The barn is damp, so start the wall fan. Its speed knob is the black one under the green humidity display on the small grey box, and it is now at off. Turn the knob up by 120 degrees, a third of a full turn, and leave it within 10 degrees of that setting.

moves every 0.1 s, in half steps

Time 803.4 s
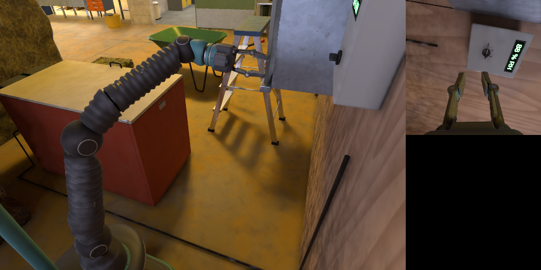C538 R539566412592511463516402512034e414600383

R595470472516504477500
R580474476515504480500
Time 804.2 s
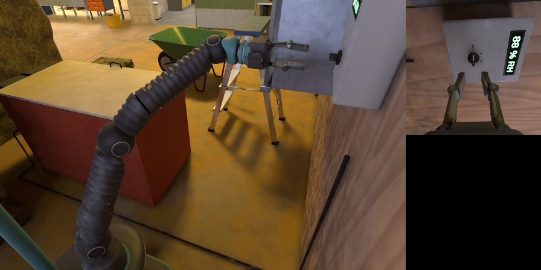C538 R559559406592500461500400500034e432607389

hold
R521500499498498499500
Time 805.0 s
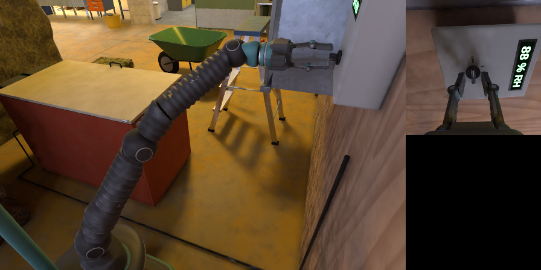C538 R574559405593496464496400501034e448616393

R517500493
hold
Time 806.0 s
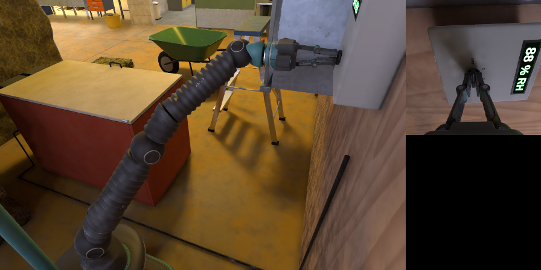C538 R577559404593496464496400502009e451619394

R500498500523498490500
R500498500549498478500
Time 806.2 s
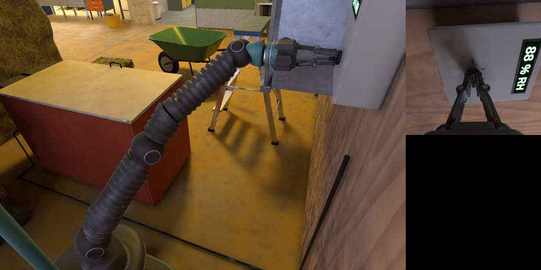C538 R577559404593496464496400500009e452620394

R500498500575496469500
R500498500593494463500
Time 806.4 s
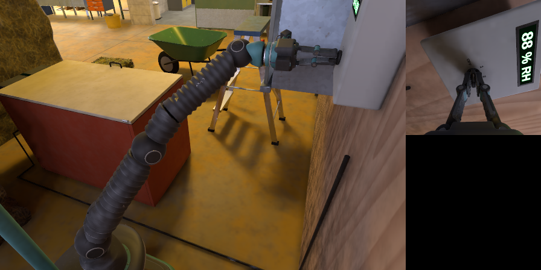C538 R577559404593496463487403479009e452620394

R500498500602492458500
R500498500606492456500
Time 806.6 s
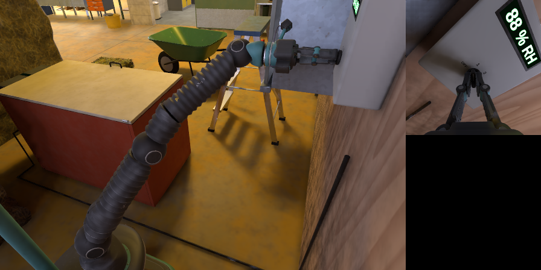C538 R577559404593496463473425440009e452620394

R502498501608492457500
R502498501607492458500
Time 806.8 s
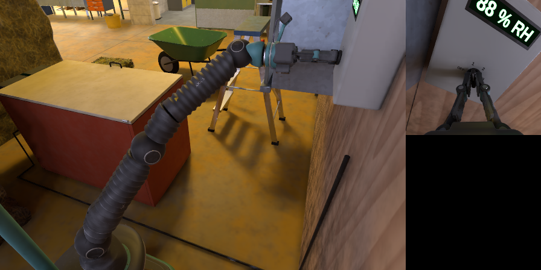C538 R577559404593496463466449421009e452620394

R502498501604492459500
R502500501599494461500
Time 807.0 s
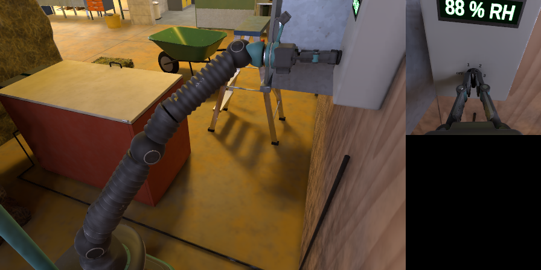C538 R577559404593495464463497407009e451619394

R502500501587494466500
R502498501571492471500
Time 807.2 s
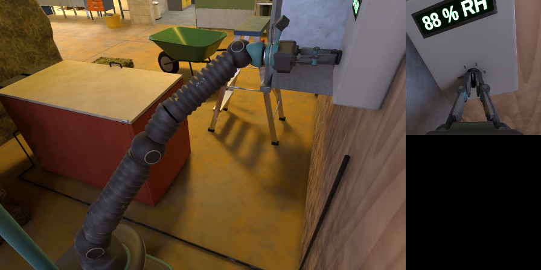C538 R577559404593495462466531411009e452620394

R502498501542494483500
R502498501516494495500
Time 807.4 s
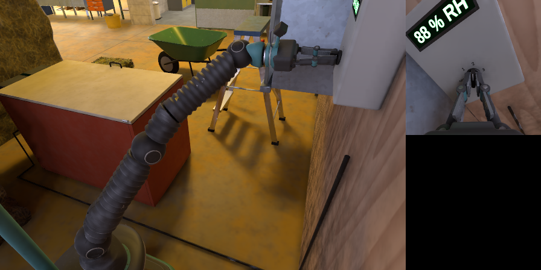C538 R576559404592495462469547417009e452620394

hold
hold
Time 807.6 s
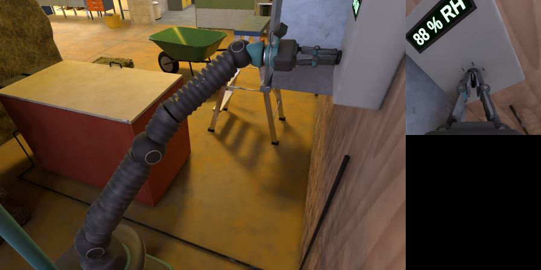C538 R576559404592495462470550419009e452620394

R502498501500494500515
hold
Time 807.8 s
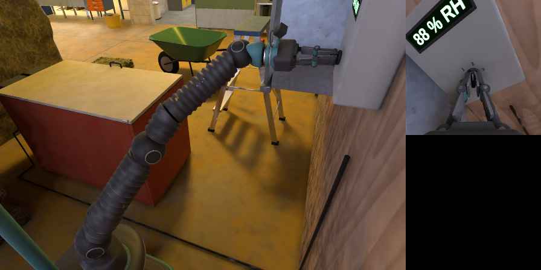C538 R576559404592495462470550419009e452620394

hold
hold
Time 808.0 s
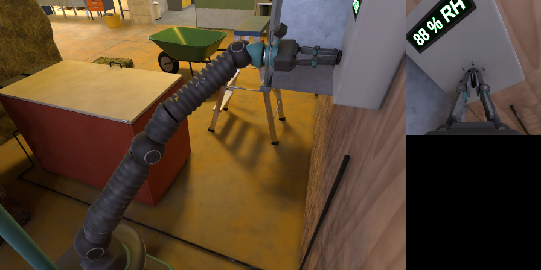C538 R576559404592495462470550419009e452620394

hold
hold
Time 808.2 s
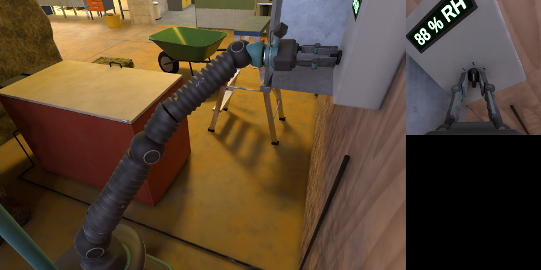C538 R577559404593495464471550418024e451619394

R499500502499498502516
R485500508
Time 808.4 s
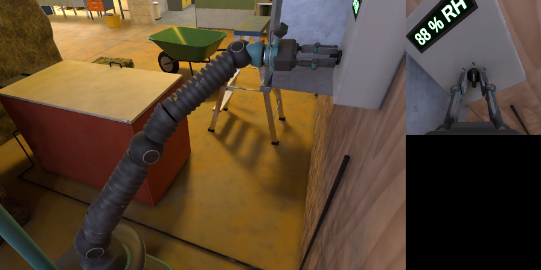C538 R577559404593495464471550418032e451619393

R465500516500500500524
R438496524
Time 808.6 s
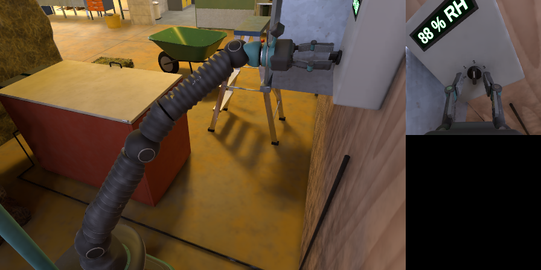C538 R573559405593495464471550418048e446615392

R423500532500500500516
R415500535
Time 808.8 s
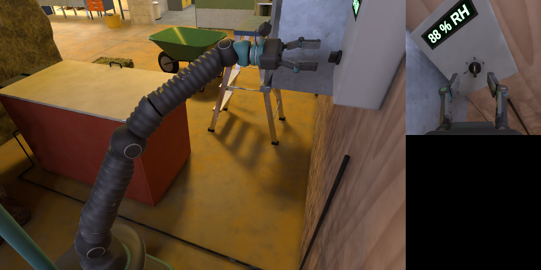C538 R566559409593494464472550418063e437610391

R421500531
R440500525
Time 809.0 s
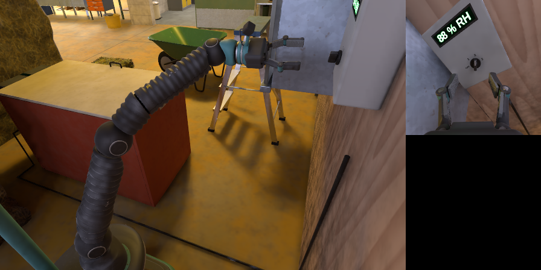C538 R557559412593494464472550418064e428606389

R460500517
R479502510
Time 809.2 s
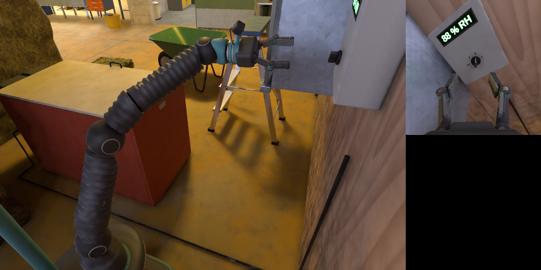C538 R553559414593494464472550418064e425604388

hold
hold
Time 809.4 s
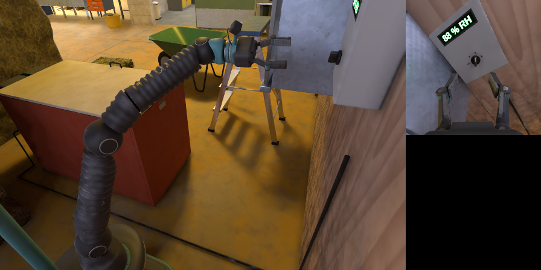C538 R551559415593495464471550418064e424604388

hold
hold
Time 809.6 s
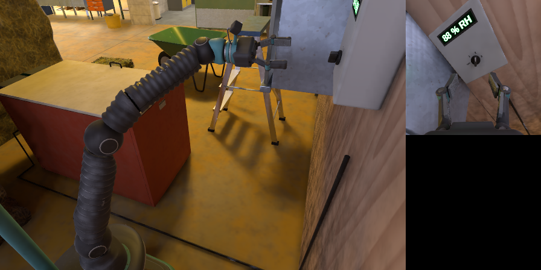C538 R551559415593495464471550418064e424604388

hold
hold
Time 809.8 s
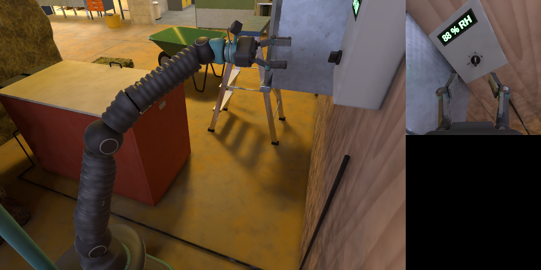C538 R551559415593495464471550418064e424604388

hold
hold
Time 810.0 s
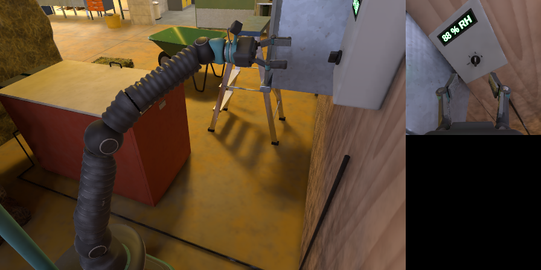C538 R551559415593495464471550418064e424604388

hold
hold
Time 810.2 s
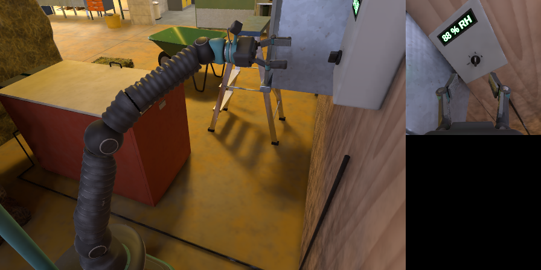C538 R551559415593495464471550418064e424604388

hold
hold
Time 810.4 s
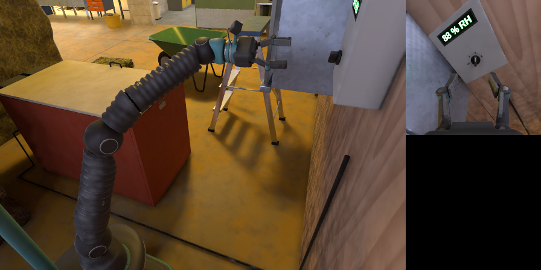C538 R551559415593495464471550418064e424604388

hold
hold
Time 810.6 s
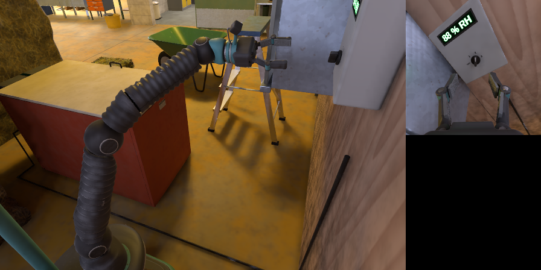C538 R551559415593495464471550418064e424604388

hold
hold
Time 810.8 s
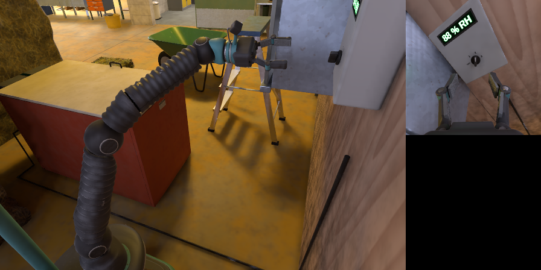C538 R551559415593495464471550418064e424604388

done
